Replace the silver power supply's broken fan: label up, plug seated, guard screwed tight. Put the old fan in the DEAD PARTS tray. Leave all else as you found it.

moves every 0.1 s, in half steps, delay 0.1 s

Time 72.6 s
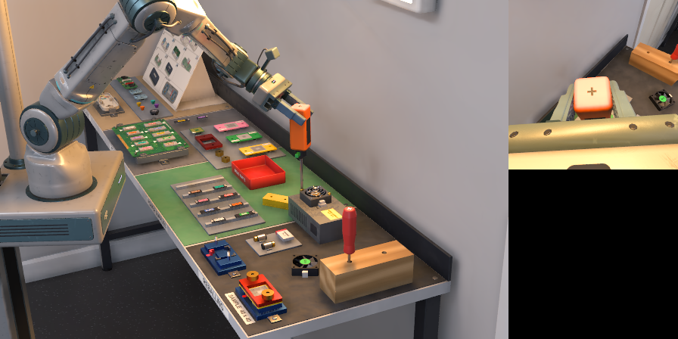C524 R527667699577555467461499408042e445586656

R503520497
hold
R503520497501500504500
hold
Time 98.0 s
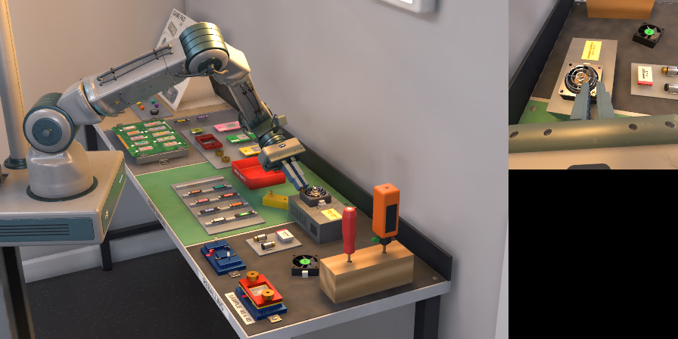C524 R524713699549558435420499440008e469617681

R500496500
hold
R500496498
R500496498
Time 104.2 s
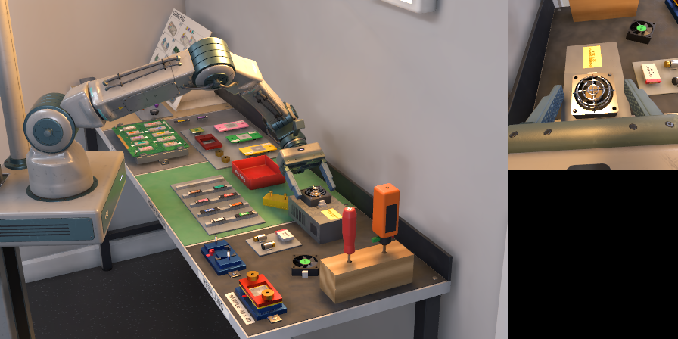C524 R532717696533558426409499459084e473627684

hold
R500500500
R500500500500500500471
hold
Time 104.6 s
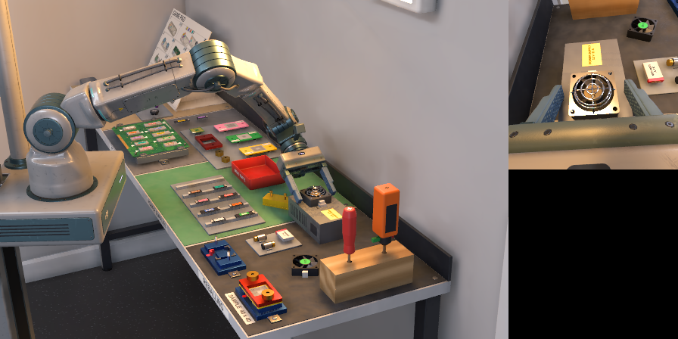C524 R533718695533558426409499459084e473628684

hold
hold
hold
R500500500500500500493
R500500500500500500504
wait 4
R500474500
R500448502
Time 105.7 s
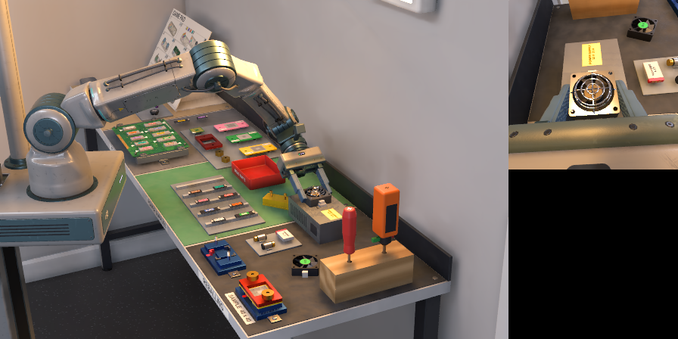C524 R532718695533558426409499459060e473628684

R495440507500494500500e487460489
R490448519500488500500
R483472535500478500500
R478498548498470500500
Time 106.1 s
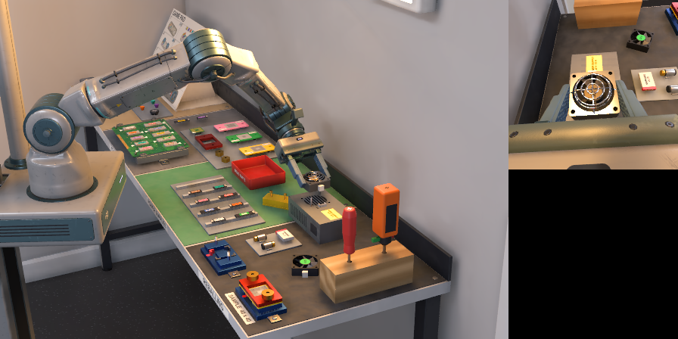C524 R532707697537558427411499454060e470620682

R475510553498464500500
R474512557500462500500
R474512555500462500500
R474512557500462500500
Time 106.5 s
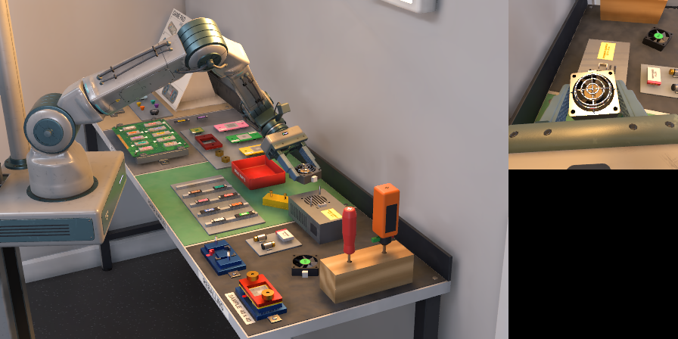C524 R526708709554558439426499433060e468615685

R473512560500462500500e495492507
R472510558502464500500
R472512556502464500500
R470512558500462500500
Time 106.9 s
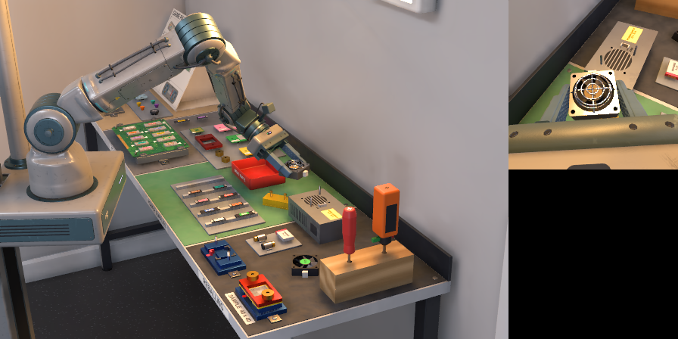C524 R521711721569558457447499415060e467613687

R471512560498462500500
R471510560500462502500
R470512558500462502500
R468512559500462500500
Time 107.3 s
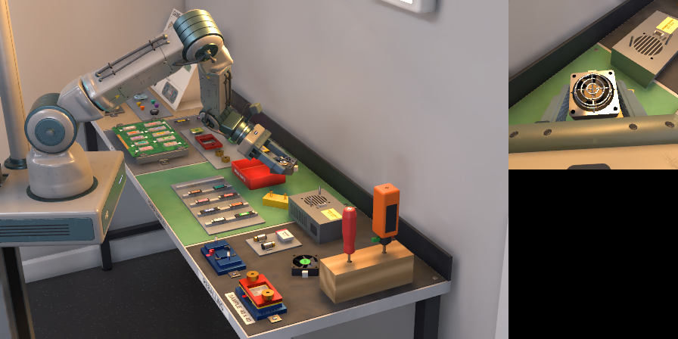C524 R513714736579558481477499403060e465612691

R467512561500462500500
R467512561500462500500
R468512559500462500500
R468512559500462500500
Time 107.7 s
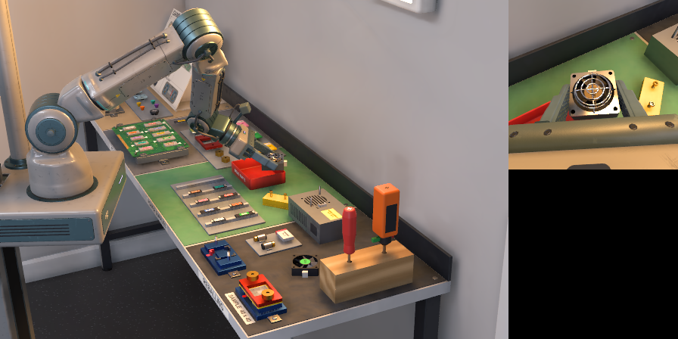C524 R507716747581558501502499400060e465612693

R466510559502462500500
R465510555502464500500
R471508546500470500500
R479506536500478500500
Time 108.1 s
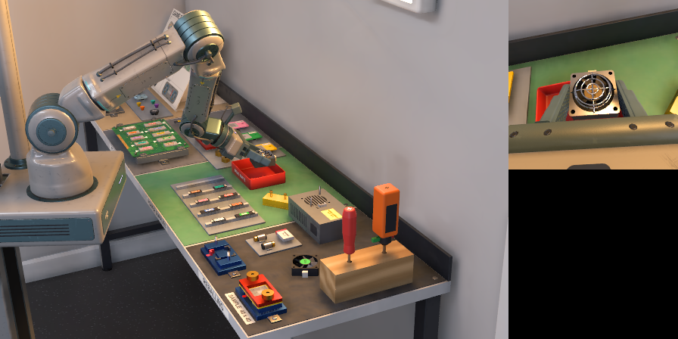C524 R499719761577558526533499406060e466614695

R490504519500488500500
hold
hold
hold
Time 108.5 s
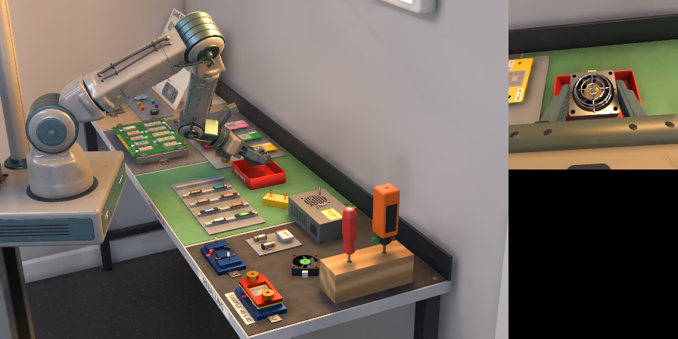C524 R497720765575558532540499408060e466615695

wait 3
R500498498
hold
R500498500
hold
hold
R500518500
R502538500
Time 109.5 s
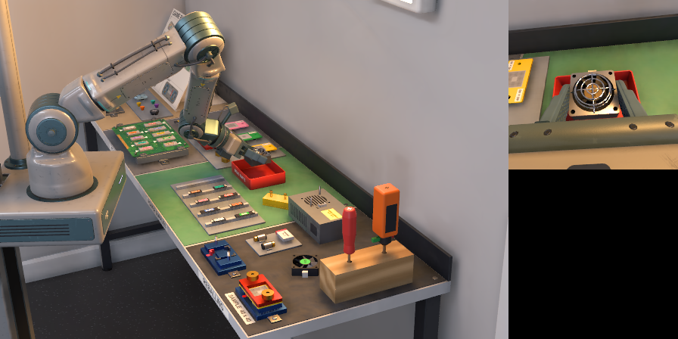C524 R497719765575558532540499408060e466615695

R502546500
R500542500
R498532500
R500522498
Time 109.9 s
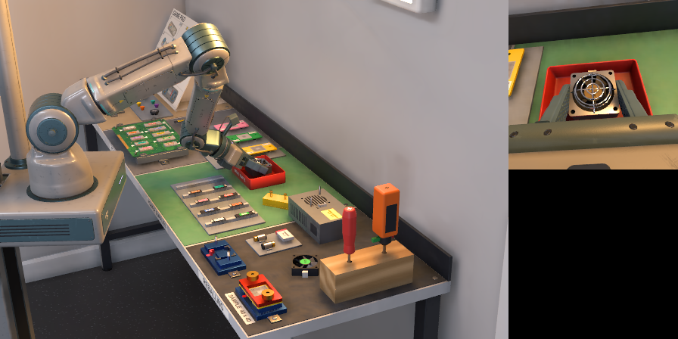C524 R498728765575558532540499408060e469623697

R500510498
hold
hold
R500500500502500500511
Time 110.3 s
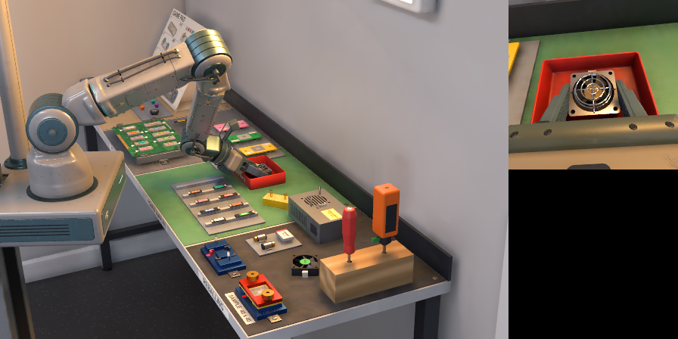C524 R498731765575558532540499408060e470625697

hold
R500500500500500500500
R498500500
R496486499
